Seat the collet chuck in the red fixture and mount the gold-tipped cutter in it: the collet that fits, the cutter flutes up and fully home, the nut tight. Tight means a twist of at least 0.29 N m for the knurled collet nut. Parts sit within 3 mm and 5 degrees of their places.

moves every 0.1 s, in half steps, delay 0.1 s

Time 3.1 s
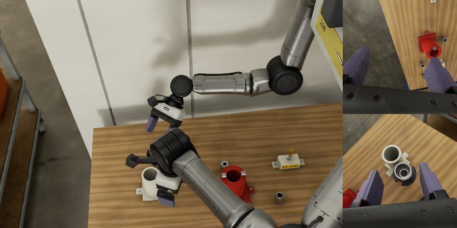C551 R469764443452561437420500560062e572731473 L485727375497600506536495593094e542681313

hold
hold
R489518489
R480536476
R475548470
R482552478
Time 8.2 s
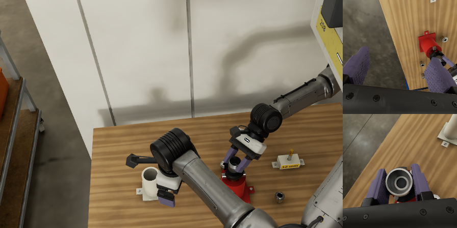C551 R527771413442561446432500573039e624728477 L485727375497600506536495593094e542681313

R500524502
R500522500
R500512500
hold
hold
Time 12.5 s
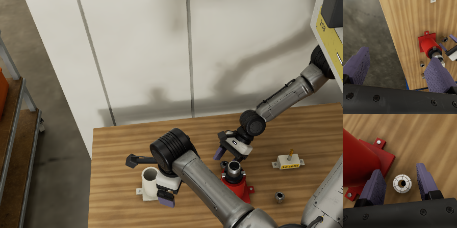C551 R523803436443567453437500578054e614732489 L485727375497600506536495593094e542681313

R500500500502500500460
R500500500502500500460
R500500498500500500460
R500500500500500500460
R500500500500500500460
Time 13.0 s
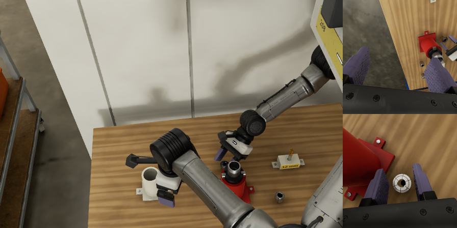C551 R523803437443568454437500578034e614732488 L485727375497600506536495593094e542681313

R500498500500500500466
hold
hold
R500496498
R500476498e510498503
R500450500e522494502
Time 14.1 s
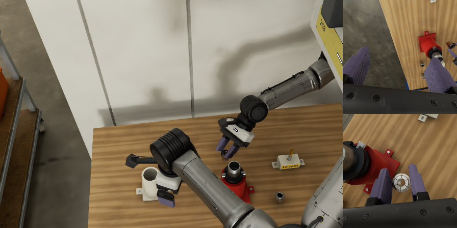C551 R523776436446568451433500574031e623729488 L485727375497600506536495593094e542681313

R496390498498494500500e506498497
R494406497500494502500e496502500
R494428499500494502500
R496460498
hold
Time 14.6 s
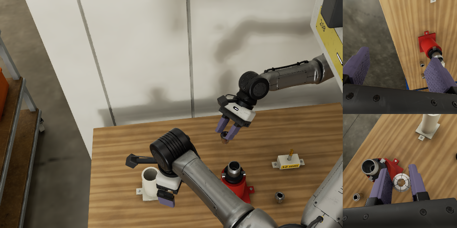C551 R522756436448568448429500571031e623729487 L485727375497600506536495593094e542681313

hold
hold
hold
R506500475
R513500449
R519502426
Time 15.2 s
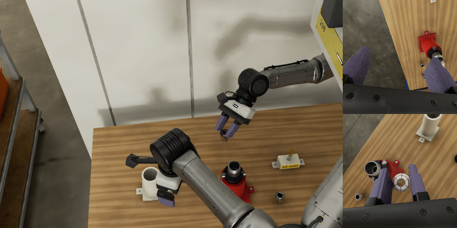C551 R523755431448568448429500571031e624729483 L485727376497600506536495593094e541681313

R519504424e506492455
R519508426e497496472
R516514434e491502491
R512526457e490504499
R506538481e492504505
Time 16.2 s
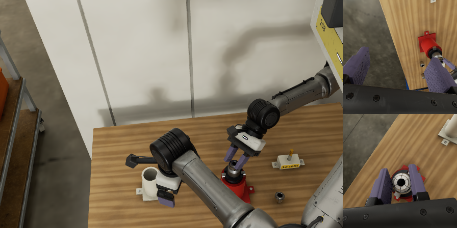C551 R527767413448568448429500571031e622729478 L485727375497600506536495593094e542681313

hold
R500504500
hold
R500500500500500500500
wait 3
R500500500500500500515
hold
hold
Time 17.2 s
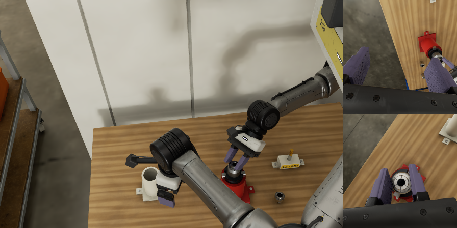C551 R527767413448567448429500571033e622729478 L485727375497600506536495593094e542681313

hold
hold
hold
R500498500
R502486500
R506470503
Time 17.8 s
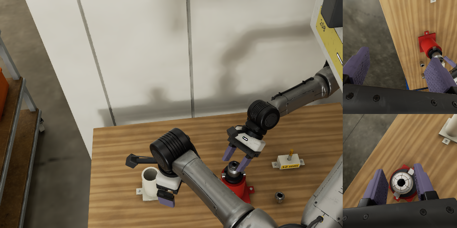C551 R527766413448567448429500571046e622728477 L484727375497600506536495593094e542681313

R529464513502500498500
R557472529e568470499
R582486542502502498500
R593494547
R597502551502502500500
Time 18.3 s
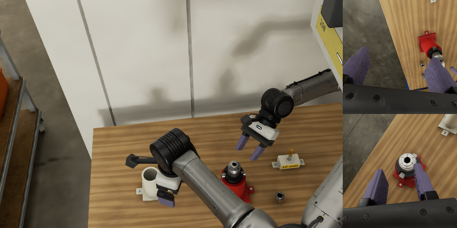C551 R543760421448569449430500571046e640721480 L485727375497600506536495593094e542681313

R597508549e594438533
R597516549502502498500
R595522549
R591530550
R591540548502502500500
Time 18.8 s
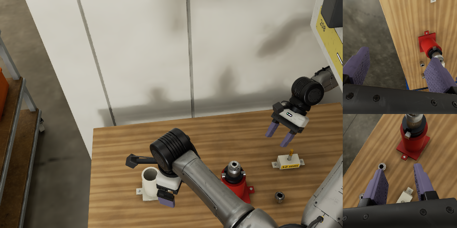C551 R570766435448570450431500572046e660705492 L485727375497600506536495593094e542681313

R584556542
R572568537502502498500e511480551
R549570527e494502539
R527564513
R511542505
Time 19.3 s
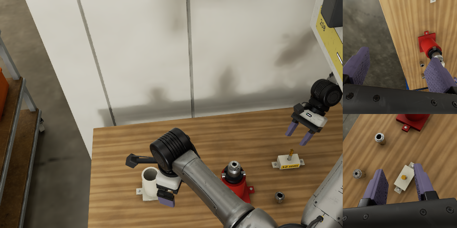C551 R583781442448571452432500573046e663701502 L485727375497600506536495593094e542681313

hold
hold
hold
R491516493
R485534487
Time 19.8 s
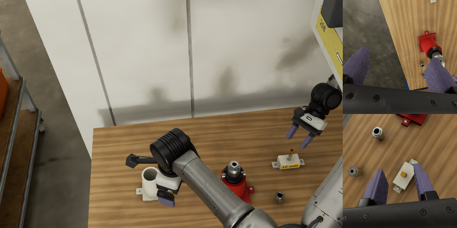C551 R583784442448571452432500573046e661703502 L485727376497600506536495593094e542681313

R483548486
R487550489
R491548495
R496540498
R500522500
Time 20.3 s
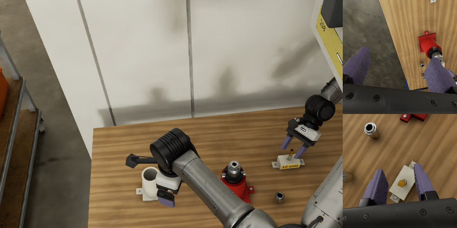C551 R580796439448571452432500573046e654710500 L484727375497600506536495593094e542681313

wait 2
R500500500
R500502500500500500460
R500502500500500500460
R500500500500500500460
hold
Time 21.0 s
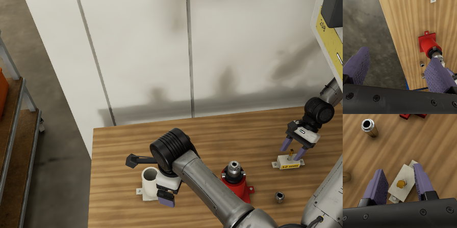C551 R580797439448571452432500573046e653711500 L485727375497600506536495593094e542681313

hold
R500500500500500500463
hold
hold
hold
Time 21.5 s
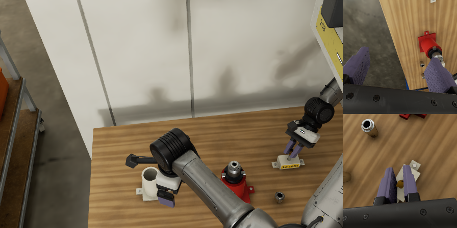C551 R580797439448571452432500573011e653711500 L485727375497600506536495593094e542681313

hold
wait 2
Re495502511
R500498500
R500480500
R500460498
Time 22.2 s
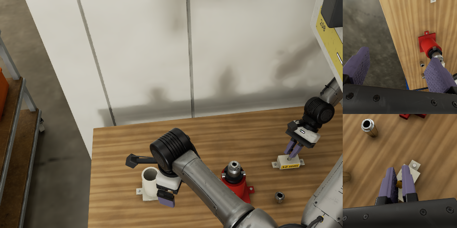C551 R580796440448571452432500573011e653711501 L484727375497600506536495593094e542681313

R500442500
R498430498
R491414495500498500500
R483400490
R468396483500496500500
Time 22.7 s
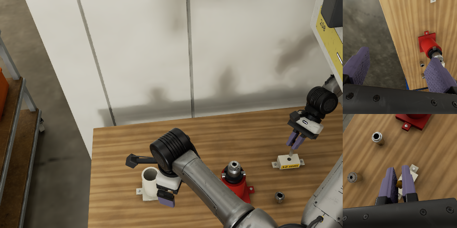C551 R579776439449571452431500572011e662702500 L485727375497600506536495593094e542681313

R458400476
R443408467
R434418460500498500500
R421432453500496500500e460544438
R415444450498496502500e440556439
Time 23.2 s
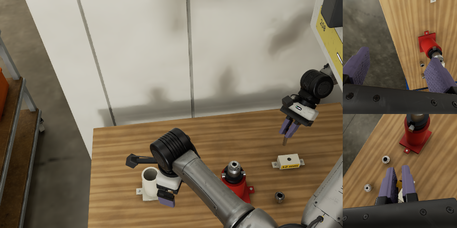C551 R566755431451572451429500571011e660705486 L485727375497600506536495593094e542681313

R408456446498496502500e418572458
R408468446e401576471
R417480456500496500500e402568481
R436488464e416550488
R466496479e449530497
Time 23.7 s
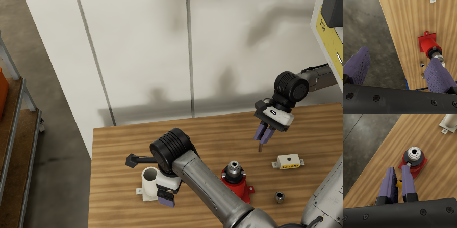C551 R542746418452571448427500568011e637722478 L484727375497600506536495593094e542681313

R487498491e480512502
hold
hold
R475502494
R451504487e448520481
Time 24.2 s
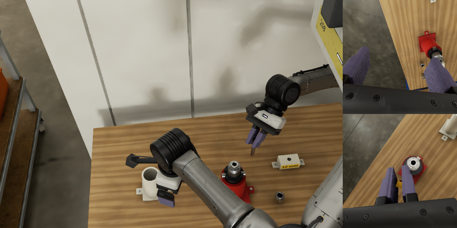C551 R541746417452571448427500568011e633724478 L485727375497600506536495593094e542681313

R432506480e426530487
R436512482e429526491
R459518490e453516496
R484520496
R498520500
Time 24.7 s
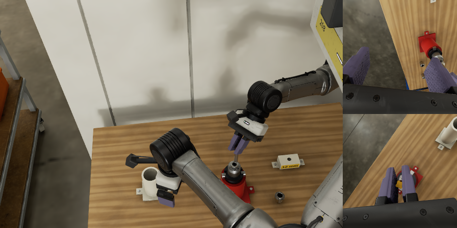C551 R527749413452571448427500568011e620729476 L484727375497600506536495593094e542681313

R500520500
R500518500
R500520500
R500528502e506498495
R500538500
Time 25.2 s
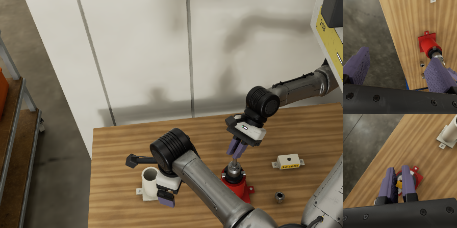C551 R527754413452571448427500568011e620729476 L485727375497600506536495593094e542681313

R500542500
R500540500
R500532500
R500522500
R500512502
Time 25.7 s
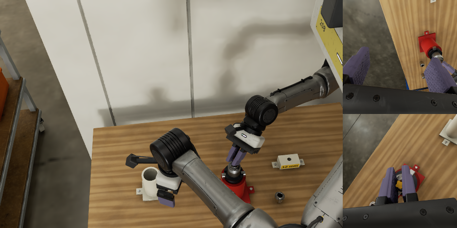C551 R527764413452571448427500568011e620729477 L485727375497600506536495593094e542681313

hold
hold
R500500500500500500500
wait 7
R500500500500500500540
R500500500500500500540
R500500500500500500540
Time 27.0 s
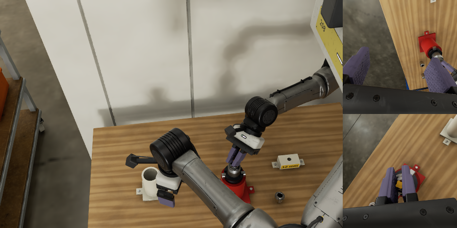C551 R527764413452571448427500568011e620729477 L485727375497600506536495593094e542681313

R500500500500500500540
R500500500500500500540
R500500500500500500540
R500500500500500500534
hold
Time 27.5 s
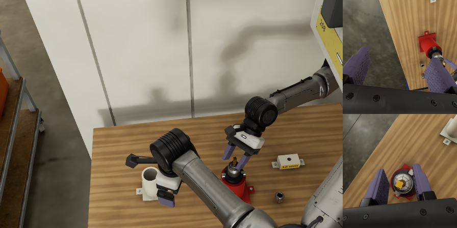C551 R527764413452571448427500568051e620729477 L485727375497600506536495593094e542681313

hold
hold
R500494500
R500472500502500500500
R496450504
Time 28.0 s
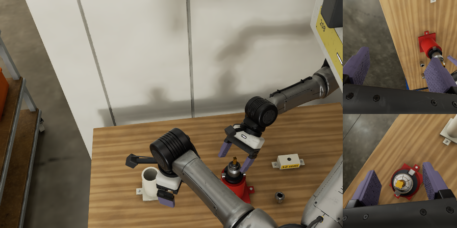C551 R527763413452571448427500568072e621729476 L485727375497600506536495593094e542681313

R483446516500504500500
R463458534500510502500e484506500
R439476558498516502500e469512511
R423490576498520502500e460516518
R414502585498522504500e457514512
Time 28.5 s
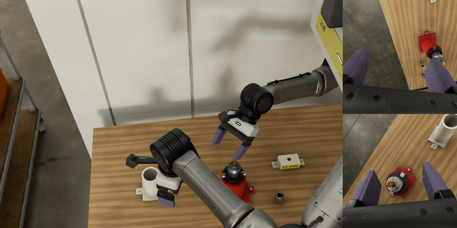C551 R516753424446570453434500575072e616731477 L485727375497600506536495593094e542681313

R414512585498522504500e461508492
R416520584498522504500e459506492
R417528582498522504500
R420536584498522504500
R421544582498522502500
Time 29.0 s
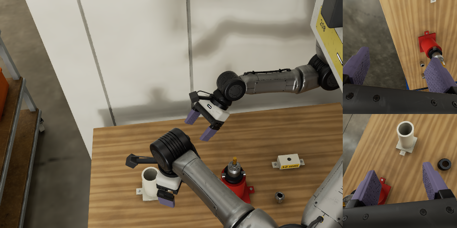C551 R494758446436567463450499587072e604733478 L484727375497600506536495593094e542681313

R425554577500522502500e450506501
R428564571500522504500e451502491
R438578562498522504500
R447588555498522504500
R458600546498522504500
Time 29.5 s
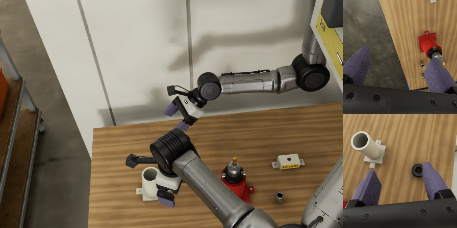C551 R478774462428565474466500594072e591734478 L485727375497600506536495593094e542681313

R471604535500520502500
R484594520500518502500
R493572509500514502500
R500542502
hold
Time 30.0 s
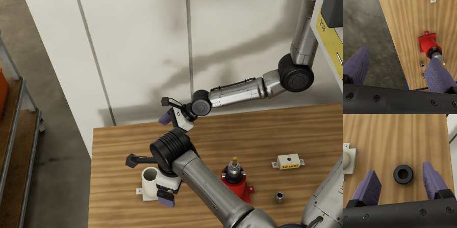C551 R472796469424563485480500598072e581733477 L485727375497600506536495593094e542681313

hold
R502500498
hold
hold
R492510499
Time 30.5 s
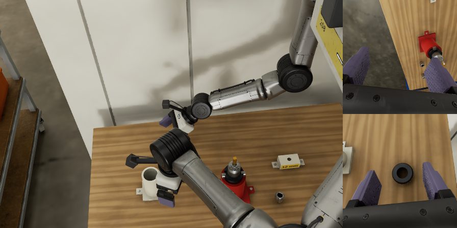C551 R472796469424563485481499598072e582733477 L485727375497600506536495593094e542681313

R478524496
R469538495
R471546495
R484550496498502500500
R492546497
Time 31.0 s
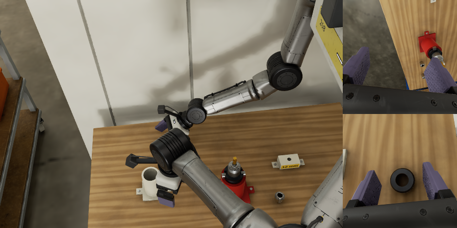C551 R466805468424563485481500598072e569732480 L484727375497600506536495593094e542681313

R496532500
hold
hold
hold
R500500500502500500460
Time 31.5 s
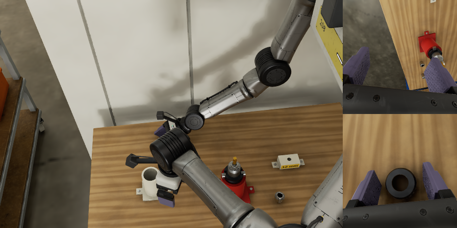C551 R466810467424563485481500598072e565731482 L485727375497600506536495593094e542681313

R500500500502500500460
R500500498500500500460
hold
hold
R500500500500500500460
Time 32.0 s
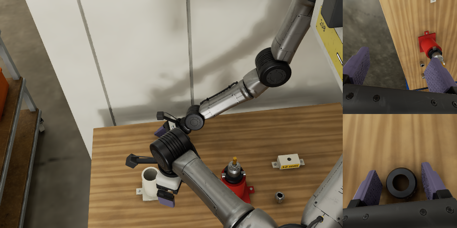C551 R466810467424563486481500598059e565731482 L485727375497600506536495593094e542681313

R500500500500500500460
R500500500500500500490
R500500500500500500490
R500484500500498500490
R500460500500494500500
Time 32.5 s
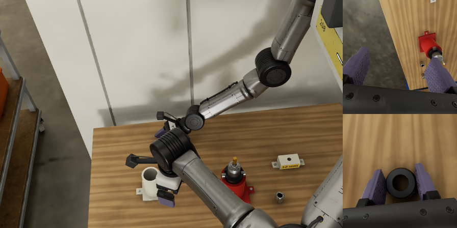C551 R466809467424563485481500598049e566731482 L484727375497600506536495593094e542681313

R504428496500486500500
R507402491500478500500
R517388484500474500500
R524386478500472500500e555510529
R533390471498470500500
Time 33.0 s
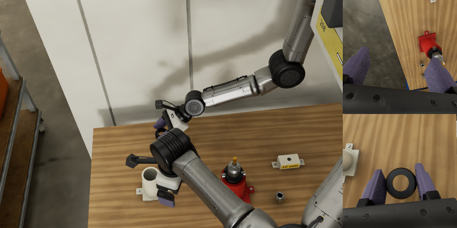C551 R469785464428564472464500593049e581734484 L485727375497600506536495593094e542681313

R541394466498470500500
R552402457498470500500
R563412448500470500500
R573424443500472500500e546502518
R580436438498472500500
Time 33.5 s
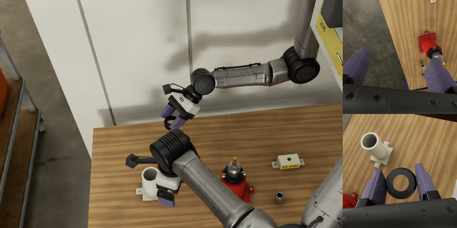C551 R481763455437564456443500582049e593735489 L485727375497600506536495593094e542681313

R586448433498470500500
R590460429498470500500
R584472436500474500500
R571484447500478500500
R547494463500486500500e521496508
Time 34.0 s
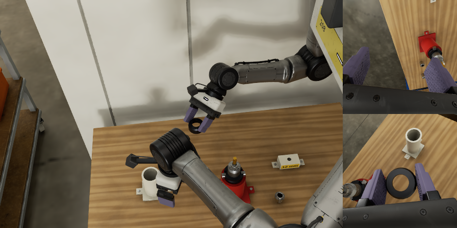C551 R504751438449563442424500565049e605734490 L485727375497600506536495593094e541681313

Re507498509
R504500496498498500500
hold
hold
R502500498
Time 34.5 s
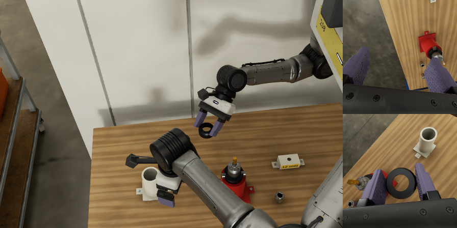C551 R507751435451563440422500563049e606734491 L485727375497600506536495593094e542681313

R520500478
R540500456
R556502438
R560504434
R562508432
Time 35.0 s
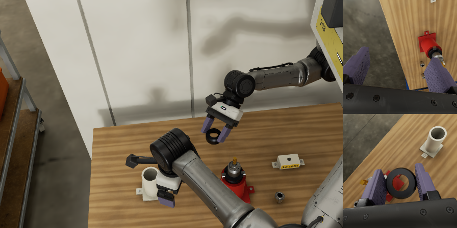C551 R515751426451563440422500563049e615731483 L485727375497600506536495593094e542681313

R560512434e551480461
R547524449
R531536467
R515550485
R504554496
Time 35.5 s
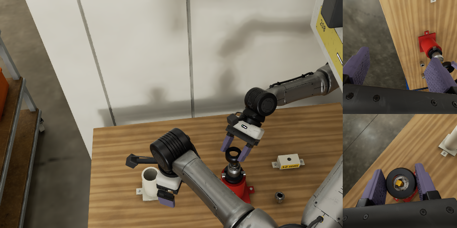C551 R527758413451563440422500563049e624728476 L485727375497600506536495593094e541681313

R498546502
R500532502
R502526502
R500522502e491504511
R500514500
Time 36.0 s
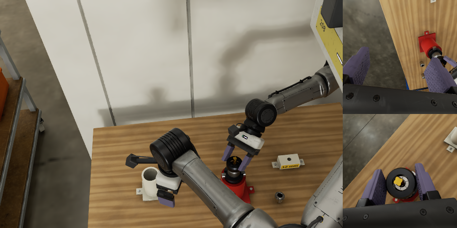C551 R527768413451563440422500563049e622729479 L485727375497600506536495593094e542681313

R500506500
hold
hold
R500500500
hold
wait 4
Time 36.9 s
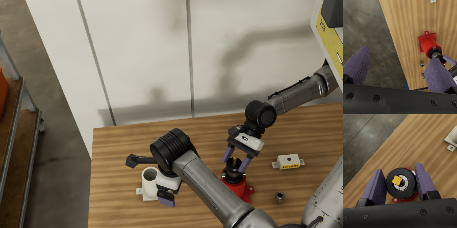C551 R527768413451563440422500563049e622729479 L485727375497600506536495593094e542681313

hold
hold
R500500500500500500511
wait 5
R500502500502500498500
R500506500513500491500
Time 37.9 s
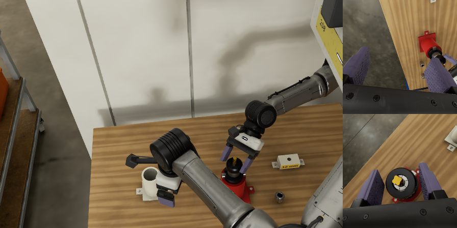C551 R527768413451563440422500563060e622729479 L485727375497600506536495593094e542681313

R500510500522500482500e485502473
R500508500526500477500e472506483
R500508504528500477500e463510491
R502506504528500477500e459510494
R502504502528500477500e453512496
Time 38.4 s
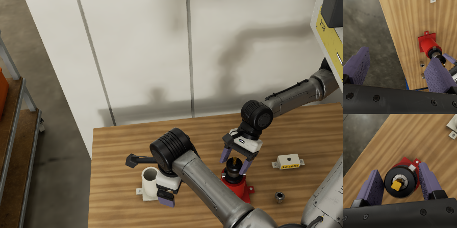C551 R528771413463581454422500563060e615730475 L485727375497600506536495593094e541681313

R502504504528500477500e451510495
R502504504528500477500
R504504502528500477500e450506485
R504504502528500477500e441508496
R501504506530498477500e436508500
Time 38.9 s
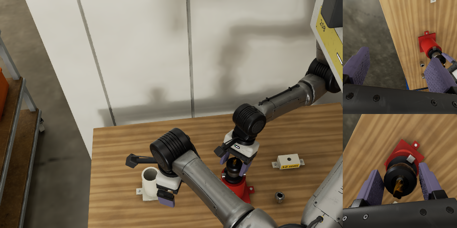C551 R529772414483596479422500563060e602732472 L485727375497600506536495593094e542681313

R502502504528498477500e435504496
R504502502526500477500e435500496
R502502504524490480500
R500500504517450488500e465498493
R500500500508410497500
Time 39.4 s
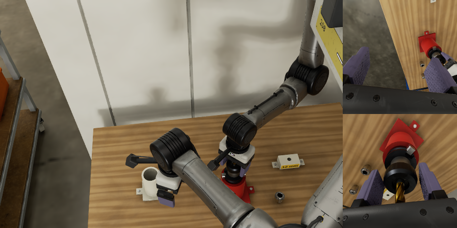C551 R529772415499600499418500558060e588733471 L484727375497600506536495593094e542681313

R502500500502388500500
R498500502500384500500e435504556
R498500500498384498500e422498562
R500500500498386498500
R500500500500386498500e424486547
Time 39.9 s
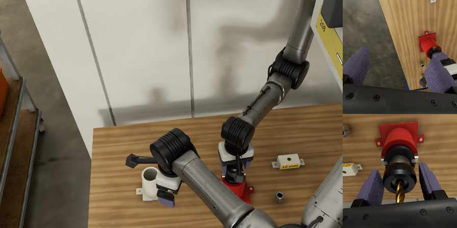C551 R529772415500600501411500454060e572733484 L484727375497600506536495593094e542681313

R502500498500384500500
R500500500498384500500
R500500500498386498500e431476533
R500500500500386498500
R498500500500386500500
